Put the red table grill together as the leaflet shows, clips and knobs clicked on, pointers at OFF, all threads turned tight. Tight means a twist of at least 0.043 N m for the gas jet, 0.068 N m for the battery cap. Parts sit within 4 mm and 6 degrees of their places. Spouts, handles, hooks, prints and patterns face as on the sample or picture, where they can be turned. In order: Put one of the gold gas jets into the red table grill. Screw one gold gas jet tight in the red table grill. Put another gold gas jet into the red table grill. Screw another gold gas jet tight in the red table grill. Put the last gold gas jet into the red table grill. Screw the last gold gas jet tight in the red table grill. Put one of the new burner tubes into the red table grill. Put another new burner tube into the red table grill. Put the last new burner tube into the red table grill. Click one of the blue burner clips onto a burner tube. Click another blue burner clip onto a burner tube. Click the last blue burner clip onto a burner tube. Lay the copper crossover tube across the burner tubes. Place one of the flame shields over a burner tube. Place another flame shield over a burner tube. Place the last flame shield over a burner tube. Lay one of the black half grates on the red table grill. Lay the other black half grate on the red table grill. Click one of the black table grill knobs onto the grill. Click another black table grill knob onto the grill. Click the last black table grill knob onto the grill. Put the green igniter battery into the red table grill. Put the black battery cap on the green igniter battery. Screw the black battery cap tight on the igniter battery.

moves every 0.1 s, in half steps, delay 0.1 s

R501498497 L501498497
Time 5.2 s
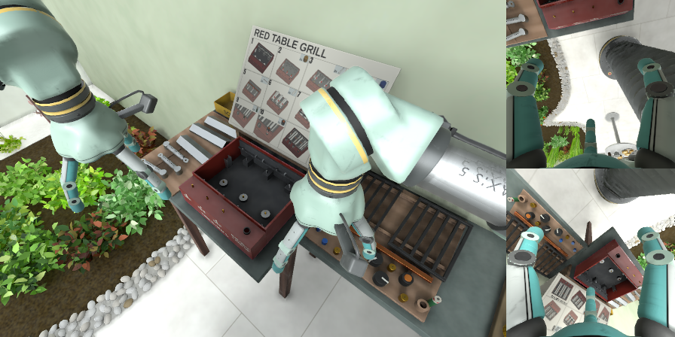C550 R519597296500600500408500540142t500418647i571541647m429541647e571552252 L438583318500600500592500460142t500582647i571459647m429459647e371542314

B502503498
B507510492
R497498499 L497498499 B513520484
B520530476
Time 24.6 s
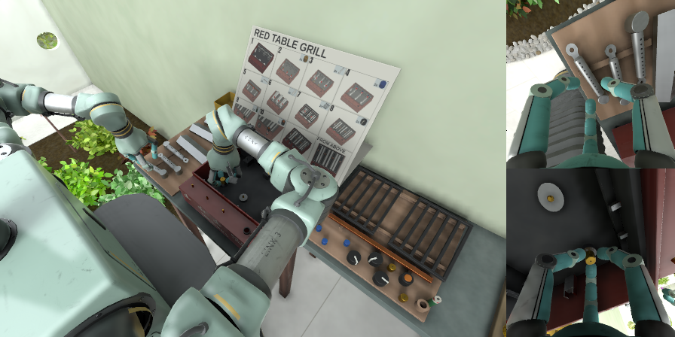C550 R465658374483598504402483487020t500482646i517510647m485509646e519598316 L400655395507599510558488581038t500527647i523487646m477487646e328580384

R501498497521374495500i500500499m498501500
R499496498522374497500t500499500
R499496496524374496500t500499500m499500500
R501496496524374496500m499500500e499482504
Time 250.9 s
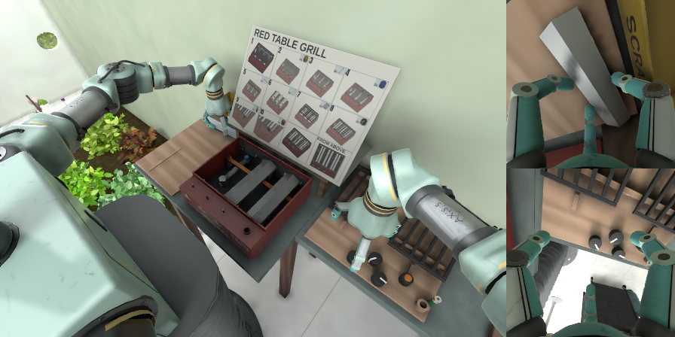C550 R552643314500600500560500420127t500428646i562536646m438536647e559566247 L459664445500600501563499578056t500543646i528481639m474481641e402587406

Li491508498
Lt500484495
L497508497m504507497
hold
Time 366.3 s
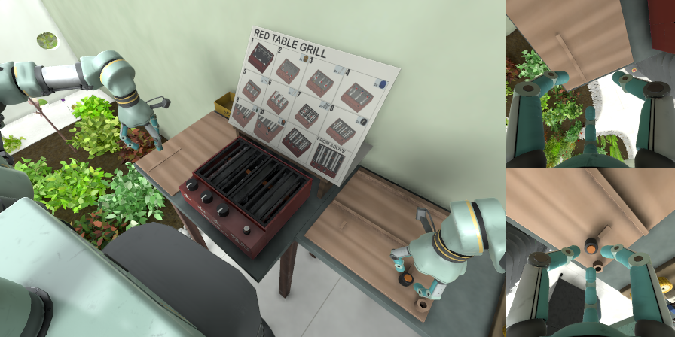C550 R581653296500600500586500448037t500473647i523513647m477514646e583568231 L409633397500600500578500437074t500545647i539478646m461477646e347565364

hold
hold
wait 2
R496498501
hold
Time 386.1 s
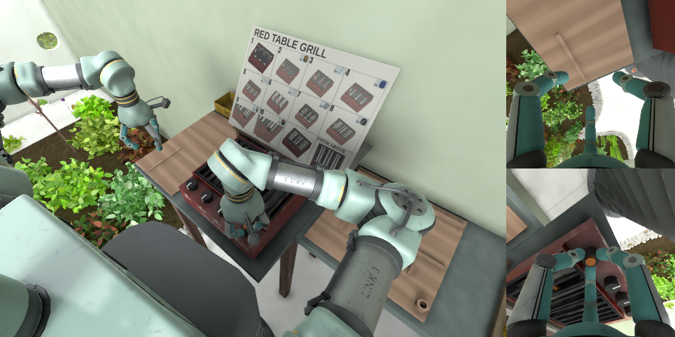C550 R486642324500600500409500542021t500482646i516509646m483509645e550598300 L409633397500600500578500437074t500545647i539478646m461477646e347565364

R499496498500542500500
hold
hold
hold
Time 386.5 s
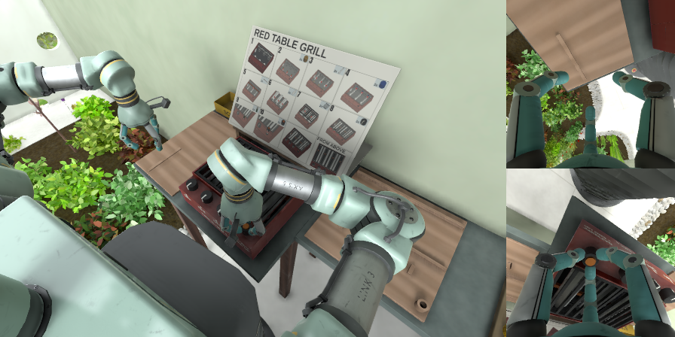C550 R486642324500600500424500566021t500482646i516509645m483509645e549601300 L409633397500600500578500437074t500545647i539478646m461477646e347565364

Rt500507497i491496496m508495496
R501496496500498500500t500501500i499500500m501500500
Rt500499500i501501500m499501500
R501496497500490500500t500497500i502501500m498501500
R501498497500452500500t500496499i503502499m497502499
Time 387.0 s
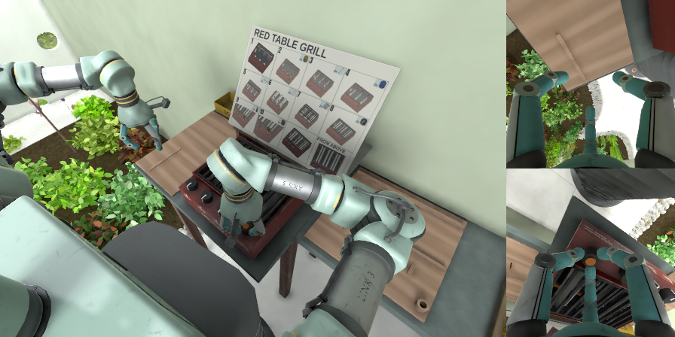C550 R486642324500600500422500562026t500479646i518510646m481510646e549600300 L409633397500600500578500437074t500545647i539478646m461477646e347565364

R501498497500410500500
R501498496500380500500t500498500i502501500m499501500
R501498496500370500500t500498501i502501501m499501501
R499498498500366500500i502501501
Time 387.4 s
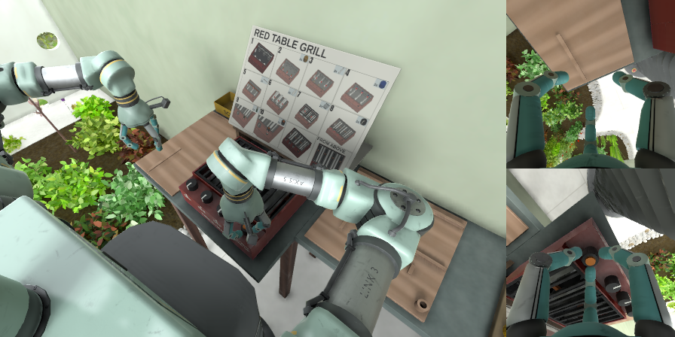C550 R486642324500600500400500506031t500476646i520512646m479512646e551593301 L409633397500600500578500437074t500545647i539478646m461477646e347565364

R499498498501366502500m499501501
R501496497501366502500t500499500
R501496496500366500500
R501496496500366500500
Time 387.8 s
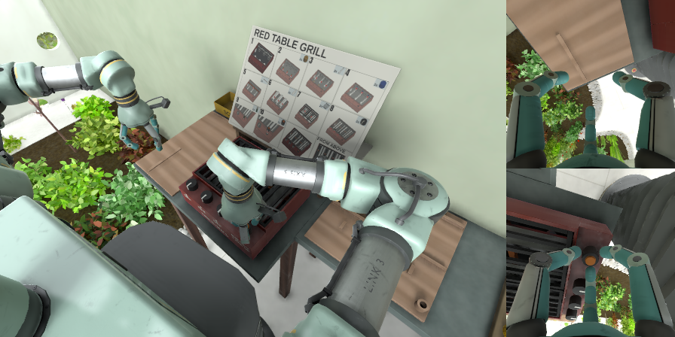C550 R486642324500600500436500423034t500475646i521512646m478512647e552584302 L409633397500600500578500437074t500545647i539478646m461477646e347565364

R499498496500366500500e499458504
R499498498500366500500 Le505496502
R501498497500366500500
R501494497500366500500
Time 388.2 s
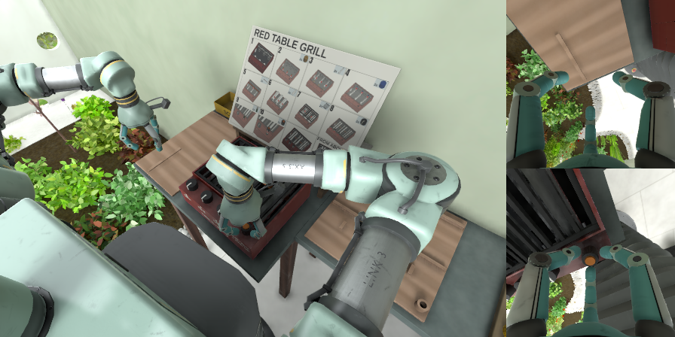C550 R486642324501600500503500400034t500475646i521512646m478512647e552576302 L409633397500600500578500437074t500545647i539478646m461477646e347565364

R501498496501366502500
R501498496501366502500
R501498497500366500500
R501498497500366500500
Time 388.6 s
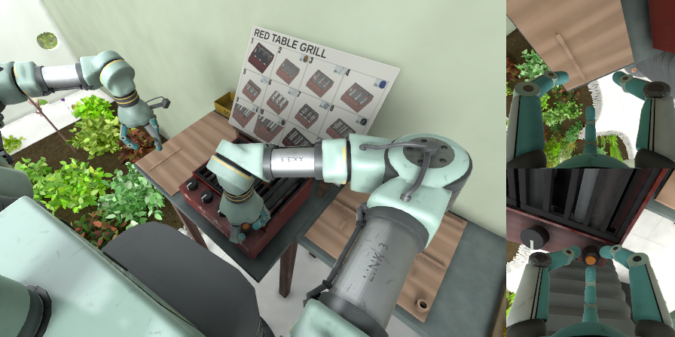C550 R486642324500600500575500434034t500475646i521512646m478512647e551568302 L409633397500600500578500437074t500545647i539478646m461477646e347564364

R501498497500368500500
R501498497500368500500
R501498497500366500500
R501498496500366500500
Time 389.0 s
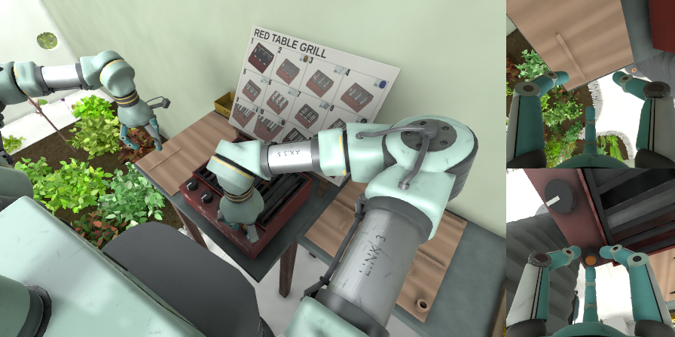C550 R486642324500600500599500510034t500475646i521512646m478512647e549560303 L409633397500600500578500437074t500545647i539478646m461477646e347564364

R499498496500366500500
R499496498501366502500
R501496497500366500500
R501498497500366500500
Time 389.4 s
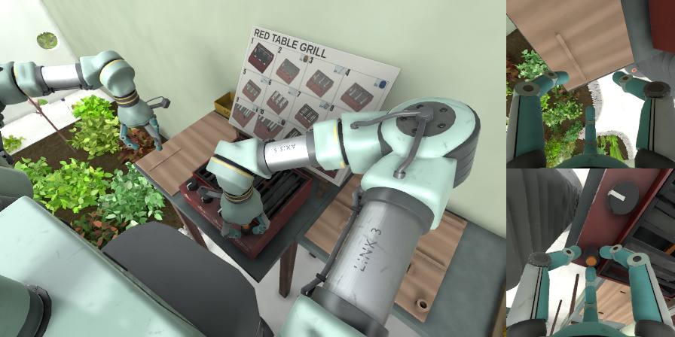C550 R486642324500600500552500586034t500475646i521512646m478512647e546554303 L409633397500600500578500437074t500545647i539478646m461477646e347564364

R501498496500374500500t500504500i497498500m504498500
R501498496500412500500t500505500i496498500
R501498497t500505500i496498500m504498500
Rt500505500i496498500m504497500
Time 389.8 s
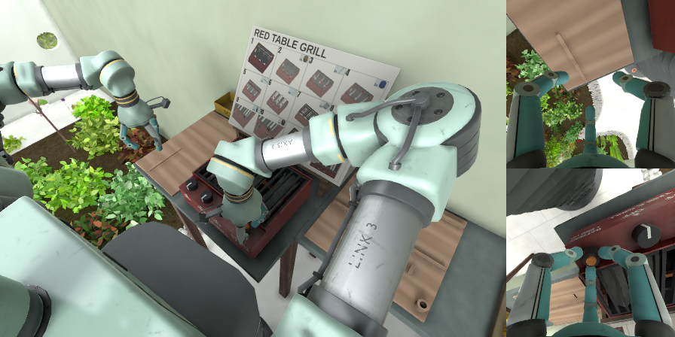C550 R486642324500600500506500600026t500479646i518511646m481511647e545551303 L409633397500600500578500437074t500545647i539478646m461477646e347564364

R501500497500508500500t500502500i498499500m502499500
R501498496500544500500t500503498i495497497m506497497
R499498496500586500500t500509495i488493493m513493493
R499498498500614500500t500514493i481490489m518489489
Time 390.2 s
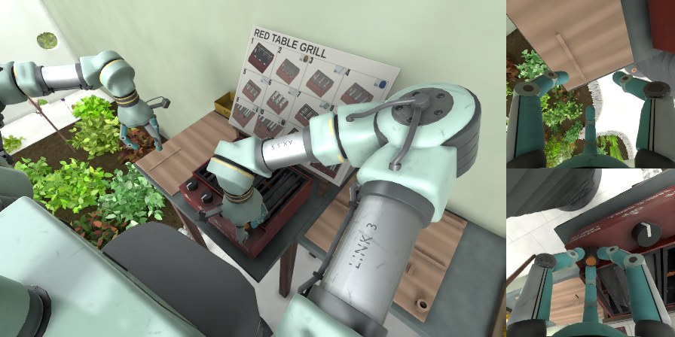C550 R486642324500600500528500596022t500482646i517510646m483510646e545552303 L409633397500600500578500437074t500545647i539478646m461477646e347564364

R501498497500624500500i482490490
R501498496500626500500e518536498
R501498496500626500500
R501498496500626500500
